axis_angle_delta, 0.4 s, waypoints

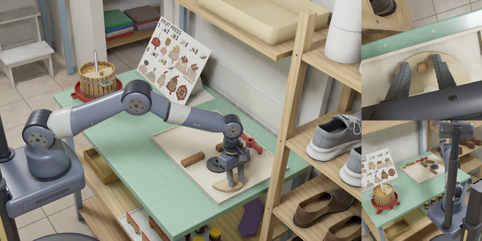R 598 -431 893, 1 -22 -98, -100 0 -1, 36. Base. Camera -313 -1351 2093, 47 66 -59, 82 -57 2

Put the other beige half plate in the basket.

position: 0.0 0.0 -0.1; rotation: 0.54 0.83 0.11 0.1; gripper: 0.0
base: 0.0 0.0 0.0
